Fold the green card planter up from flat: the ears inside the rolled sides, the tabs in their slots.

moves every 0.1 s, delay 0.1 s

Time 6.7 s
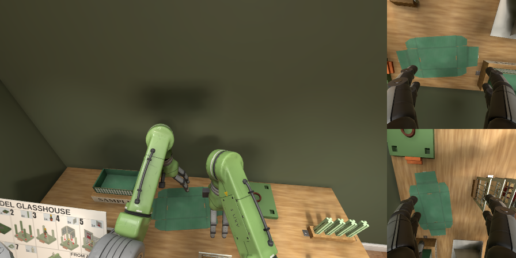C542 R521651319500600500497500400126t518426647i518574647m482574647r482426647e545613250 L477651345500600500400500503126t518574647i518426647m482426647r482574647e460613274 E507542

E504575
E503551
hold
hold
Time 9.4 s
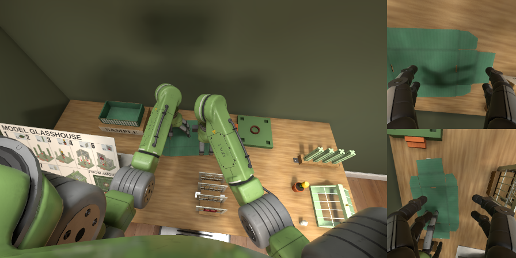C560 R513660329501599511499511401084t518446647i518547647m482547647r482453647e543618255 L477679349496600500400496497126t518574647i518426647m482426647r482574647e460622275 E508560

R494522501505499501500t500509499i500488485m500488485r500512485
R495521500505498500500t500509495i500496493m500496493r500504493
R496520500504498500500t500509491i500496493m500496493r500504493
R497519500504499501500t500509488
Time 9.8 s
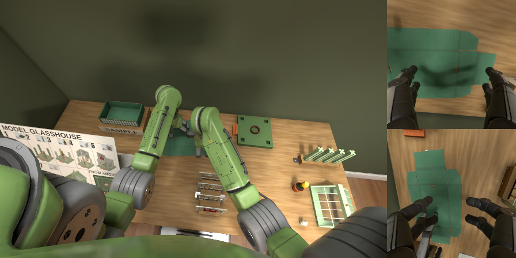C560 R510670331500598518502518402060t518458643i518534634m482534634r482466634e544623252 L477679349496600500400496496126t518574647i518426647m482426647r482574647e460622275 E508560

R498517499504499501500t500505494
R499516498503499500500t500503496
R499514498503499500500t500503497
R499512499t500503499i500498499m500498499r500502499
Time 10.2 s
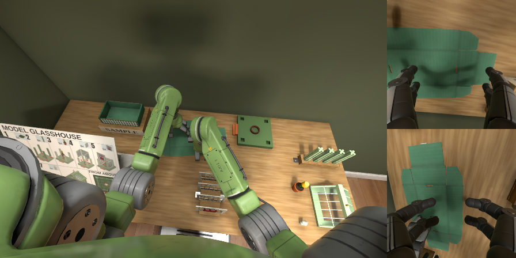C560 R509678331499597522503522403050t518466634i518532631m482532631r482468631e545627249 L477679349496600500400496496126t518574647i518426647m482426647r482574647e460622275 E508560

R499507499t500504501i500493498m500493498r500507498
R500502499501500500500t500500498i500501500m500501500r500499500
hold
Rt500499497i500504501m500504501r500496501
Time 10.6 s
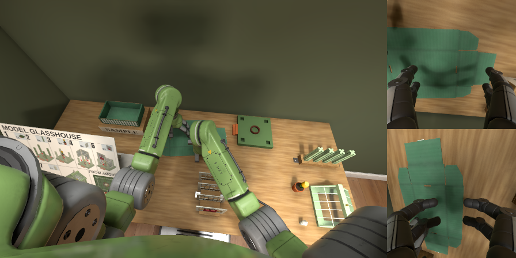C560 R509680331499597524503524403045t518469632i518529630m482529630r482471630e545628248 L477679349496600500400496497126t518574647i518426647m482426647r482574647e460622275 E508560

hold
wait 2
R501500500
hold
R500499500
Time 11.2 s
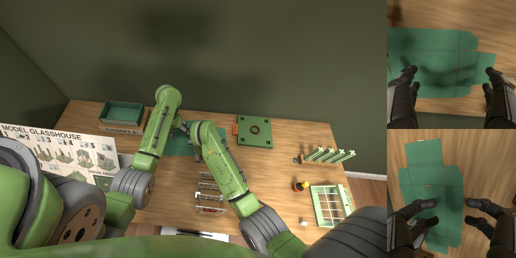C560 R509680331499597524503524403048t518468630i518532631m482532631r482468631e545628248 L477679349496600500400496496126t518574647i518426647m482426647r482574647e460622275 E508560

hold
hold
R500510499 L502514500
R500520500 L503527500
R500522500 L502528500
